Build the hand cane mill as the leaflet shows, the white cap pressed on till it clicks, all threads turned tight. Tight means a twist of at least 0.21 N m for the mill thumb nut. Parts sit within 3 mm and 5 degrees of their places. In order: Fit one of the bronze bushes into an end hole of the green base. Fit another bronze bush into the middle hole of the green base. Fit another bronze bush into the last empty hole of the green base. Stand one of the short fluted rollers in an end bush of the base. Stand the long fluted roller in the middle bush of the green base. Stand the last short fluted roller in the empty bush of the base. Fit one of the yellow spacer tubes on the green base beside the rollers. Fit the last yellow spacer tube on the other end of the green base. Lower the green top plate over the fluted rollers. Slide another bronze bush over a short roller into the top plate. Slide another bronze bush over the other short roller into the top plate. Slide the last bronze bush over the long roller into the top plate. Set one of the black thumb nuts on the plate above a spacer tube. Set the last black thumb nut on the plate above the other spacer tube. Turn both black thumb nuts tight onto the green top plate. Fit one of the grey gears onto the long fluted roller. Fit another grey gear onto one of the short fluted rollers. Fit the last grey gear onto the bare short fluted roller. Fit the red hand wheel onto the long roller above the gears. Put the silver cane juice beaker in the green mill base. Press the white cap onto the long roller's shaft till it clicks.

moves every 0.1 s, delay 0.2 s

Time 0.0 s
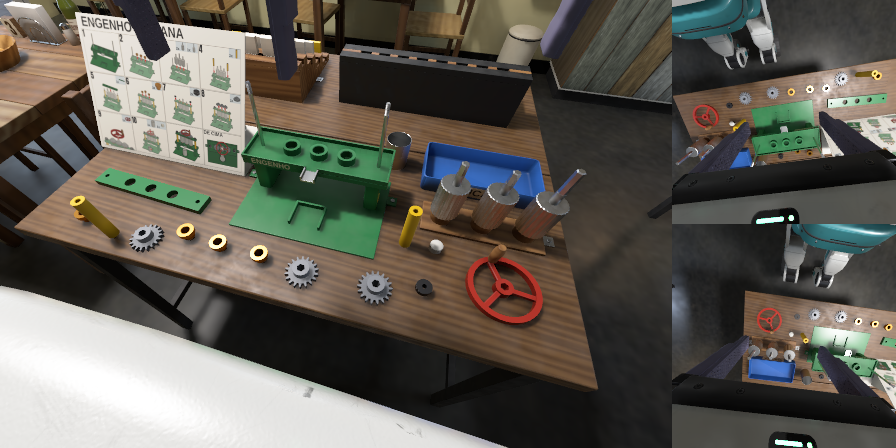C553 R557525306500600500404500528128e592471241 L472533323500600500404500528128e406478288 E516554

hold
B500500502
B500500508
B500500517
B500500525
L499500500 B500500533
R499500500 B500500540
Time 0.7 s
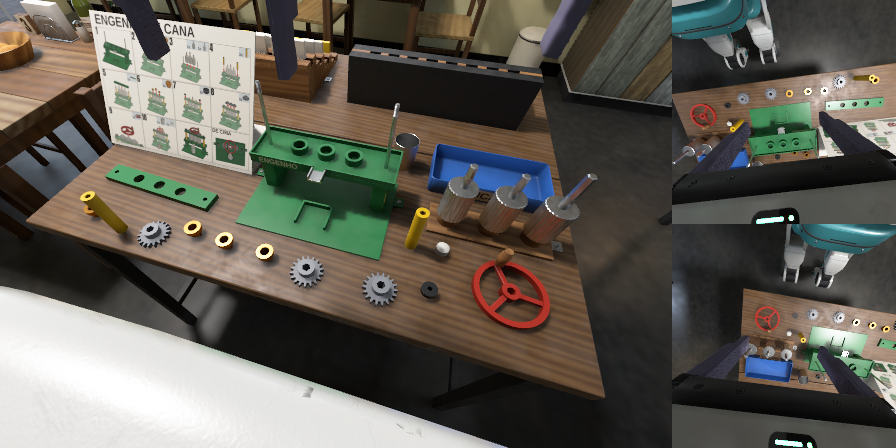C553 R557525306500600500404500528128e592471241 L471533323500600500404500528128e406478288 E516554

B500500547
R499500501 L499500500 B500500554
B500500560
B500500565
B500500570
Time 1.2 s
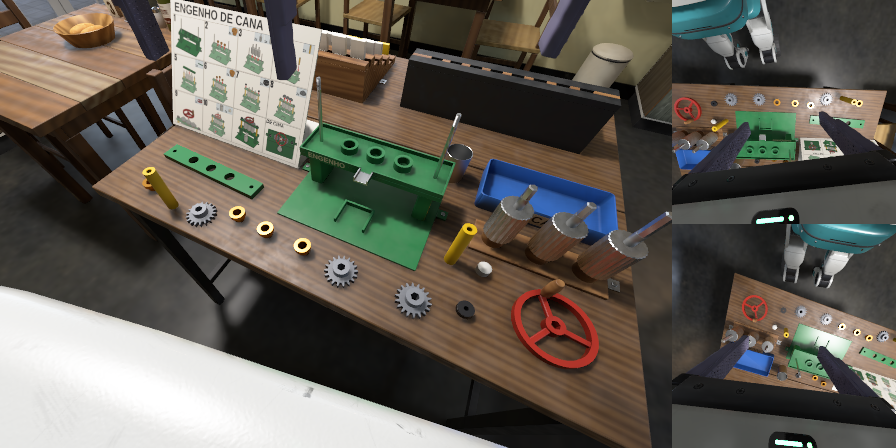C553 R557525306500600500404500528128e592471241 L471533323500600500404500528128e406478288 E516554

B500500573
B500500576
B500500578
B500500580
B500500580
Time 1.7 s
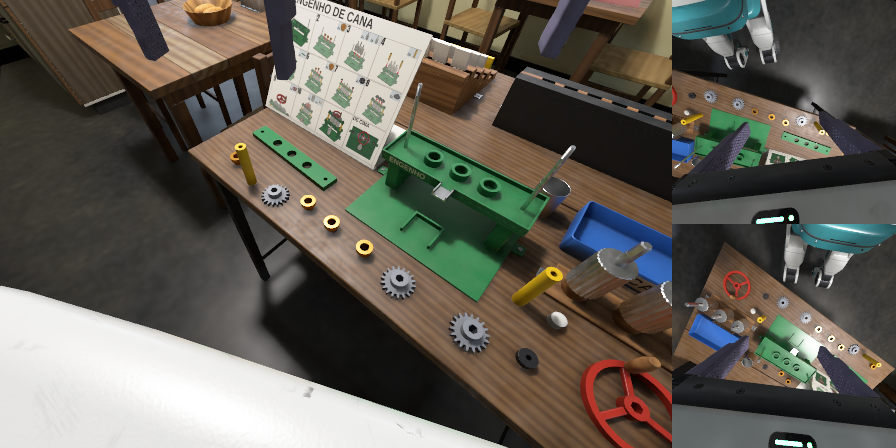C553 R557525306500600500404500528128e592471241 L471533323500600500404500528128e406479288 E516554

B500500580
B500500578
B500500576
B500500573
B500500570
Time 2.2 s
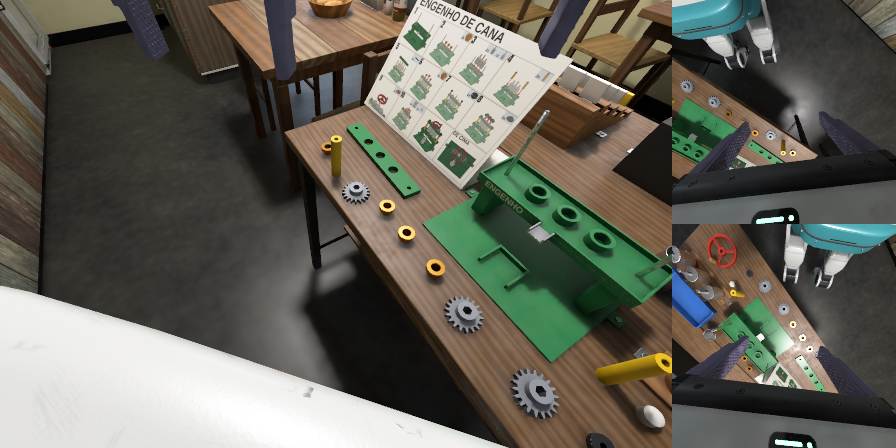C553 R557525306500600500404500528128e592471241 L471533323500600500404500528128e406479288 E516554

B500500565
B500500559
B500500554
B500500548
B500500540
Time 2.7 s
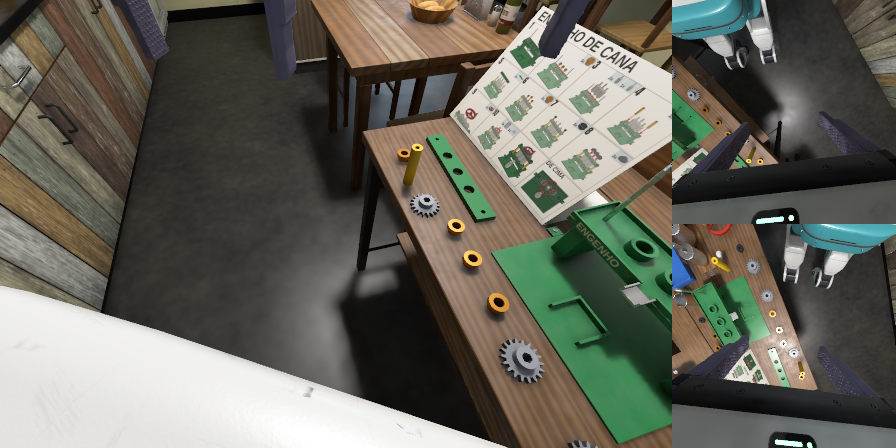C553 R557525306500600500404500528128e592471241 L471533323500600500404500528128e406479288 E516554

B500500532
R501500499 L501500500 B500500525
B500500517
L501500500 B500500509
R501500500 B503500502
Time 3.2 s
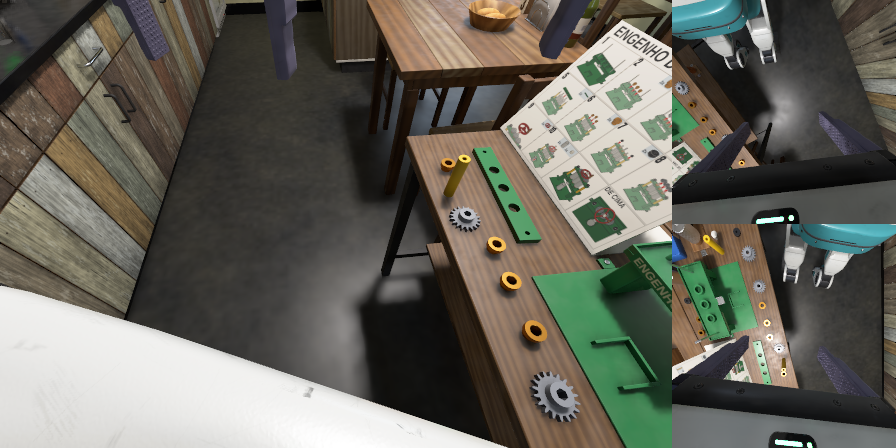C553 R557525306500600500404500528128e592471241 L471533323500600500404500528128e406478288 E516554

B514500496
B528500491
B541500487
B550499485
B556499483
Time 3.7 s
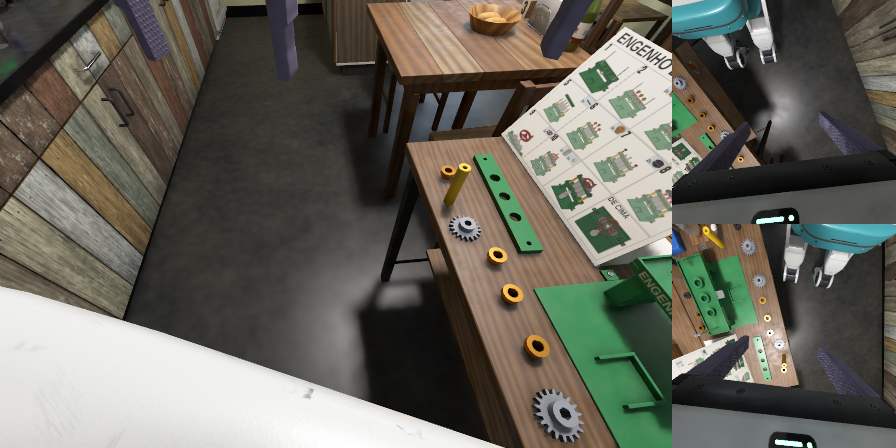C553 R558525306500600500404500528128e592471241 L472533323500600500404500528128e406478288 E516554

B558499483
B556499484
B549499485
B539500488
B526500492
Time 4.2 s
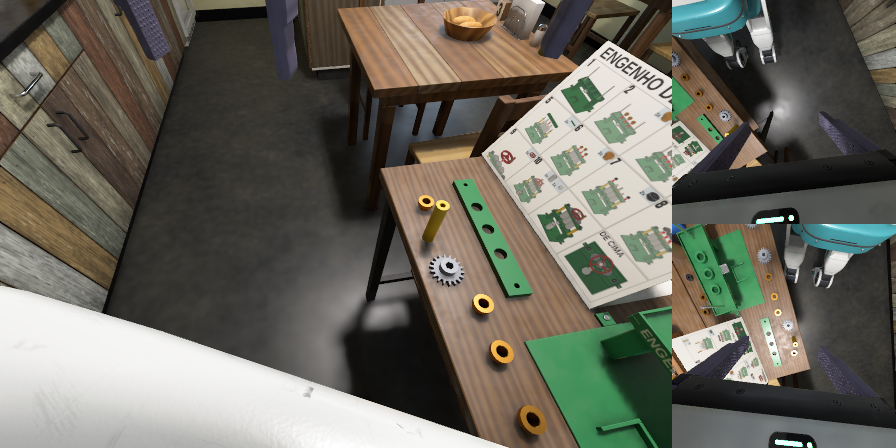C554 R557525306500600500404500528128e592471240 L471533323500600500404500528128e406478287 E516554

B512500496
B502500496
B499500490
B500500481
B501500472
